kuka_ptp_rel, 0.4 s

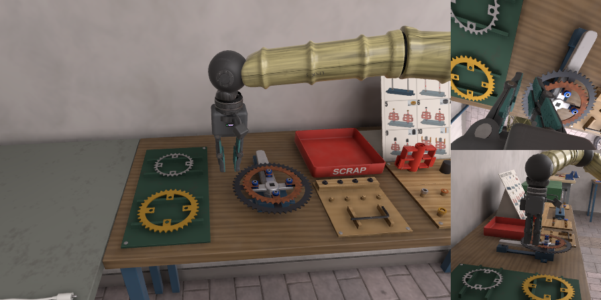R joints 123 18 69 90 121 81 -105, 741 66 109, 1 0 -100, -19 -98 -1, 23. Torso joints 431. Camera 119 229 558, 81 -20 -55, -25 -97 -2

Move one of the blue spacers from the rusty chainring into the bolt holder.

PTP_REL {A1 2.17, A2 5.94, A3 -0.54, A4 8.84, A5 -1.17, A6 -0.83, A7 1.98}
